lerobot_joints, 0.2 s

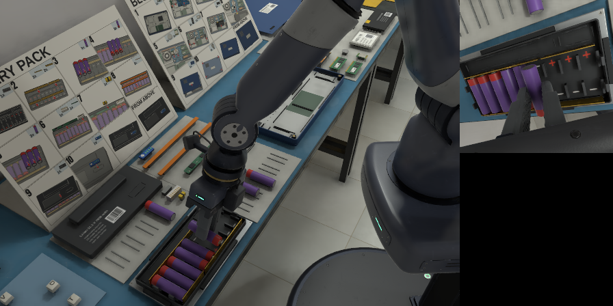R joints -9 39 104 16 23 29, 495 96 51, 24 15 -96, -53 -81 -26, 17. Torso joints 515. Camera 464 591 687, -2 -74 -68, -100 4 -1
{"j1.pos": -9.3, "j2.pos": 38.7, "j3.pos": 103.6, "j4.pos": 16.0, "j5.pos": 23.3, "j6.pos": 29.2, "grip.pos": 15, "t1.pos": 514.6}

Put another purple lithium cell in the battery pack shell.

{"j1.pos": -9.4, "j2.pos": 39.6, "j3.pos": 103.9, "j4.pos": 16.7, "j5.pos": 21.7, "j6.pos": 28.5, "grip.pos": 0, "t1.pos": 514.6}
